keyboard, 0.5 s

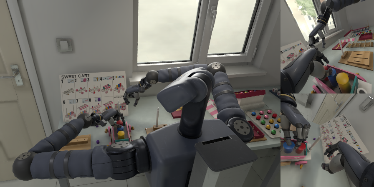R -35 686 993, -5 100 3, -93 -6 37, 28, tips 15 26 125, 24 68 125, 6 68 125, -10 41 65, -21 39 59. L -86 732 870, 55 81 21, -42 48 -77, 9, tips 15 -29 124, 15 -65 125, 7 -43 75, -10 -40 66, -22 -39 60. Base. Camera 868, 1 53 85, 100 -2 0

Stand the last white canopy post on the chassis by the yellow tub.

R> d117 r2 w8 e4 j1 ring 0 0 1 L> z15 thumb 0 -1 0
